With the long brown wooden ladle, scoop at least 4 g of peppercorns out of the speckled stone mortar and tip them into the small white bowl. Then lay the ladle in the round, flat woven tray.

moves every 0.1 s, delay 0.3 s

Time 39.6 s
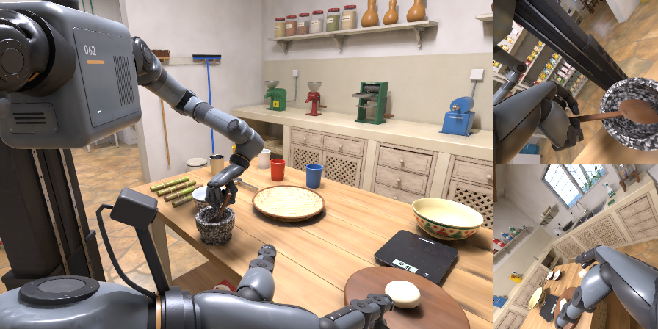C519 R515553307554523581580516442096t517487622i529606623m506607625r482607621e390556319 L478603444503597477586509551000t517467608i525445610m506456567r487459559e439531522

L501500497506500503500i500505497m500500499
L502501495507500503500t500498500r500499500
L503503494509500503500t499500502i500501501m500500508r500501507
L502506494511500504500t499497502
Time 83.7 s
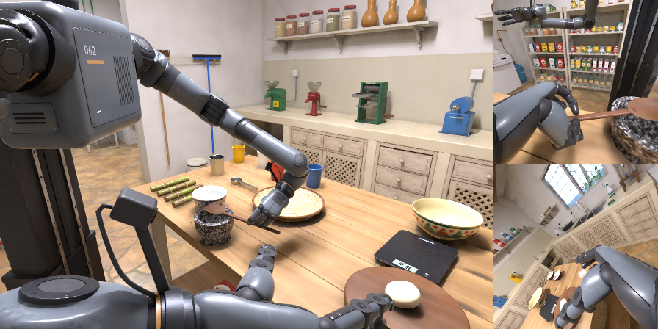C519 R515553307554523581580516442096t517487622i529606623m506607625r482607621e390556318 L500618445441581506526511596000t517466608i525444609m506455564r486458556e470536492

L502498524
L503498527
L504497531
L504497533500500499500
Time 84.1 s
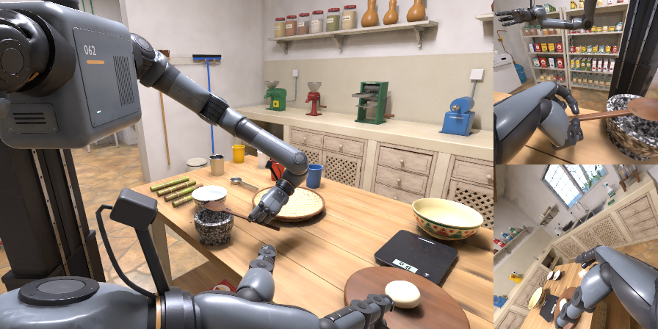C519 R515553307554523581580516442096t517487622i529606623m506607625r482607621e390556318 L500618450441581506526511596000t517466608i525444609m506455564r486458556e469535494

L503498534499500499500
L503499535
L503498533500500499500e502494505
L504498532500500498500e502493505
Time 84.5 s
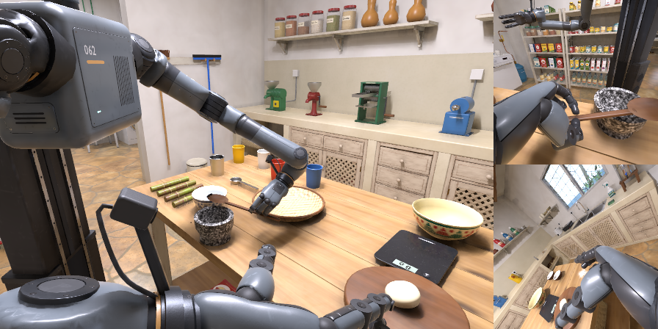C519 R515553307554523581580516442096t517487622i529606623m506607625r482607621e390556318 L502617462442581506526511596000t517466608i525444609m506455564r486458556e468534498

L504497531499500498500
L503497528499500498500
L502494524498501496500
L501491519496501493500
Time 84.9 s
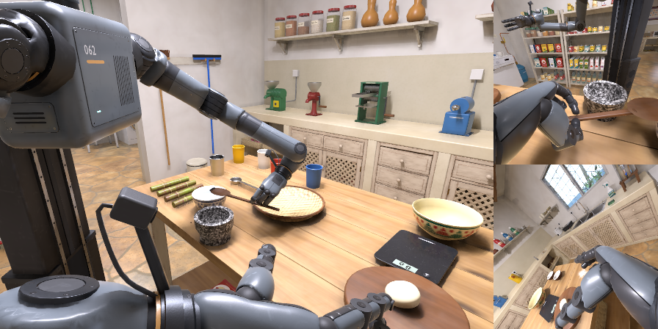C519 R514553307554523581580516442096t517487622i529606623m506607625r482607621e390556319 L503616477443582505526512596000t517466608i525444609m506455564r486458556e468531500

L498488513493500489500
L494485507491500486500
L491483505490500484500
L489482505490500484500e468479535
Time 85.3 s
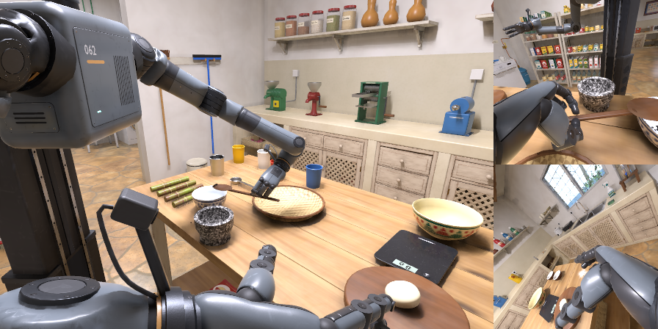C519 R515553307554523581580517442096t517487622i529606623m506607625r482607621e390556319 L504614487449586502527514595000t517466608i525444609m506455564r486458556e466529505

L488483506490499485500
L488482506490499485500
L486482507490500485500
L485480509490500484500
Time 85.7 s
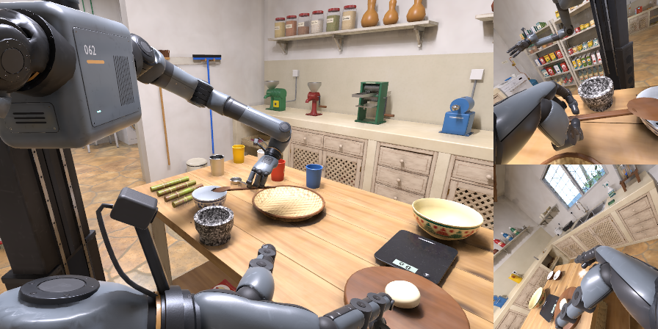C519 R514553307554523581580516442096t517487622i529606623m506607625r482607621e390556319 L502607490470595490532519593000t517466608i525444609m506455564r486458556e453522521

L484478509490500484500
L484476509491500485500
L488476507491500487500
L493477504493500489500
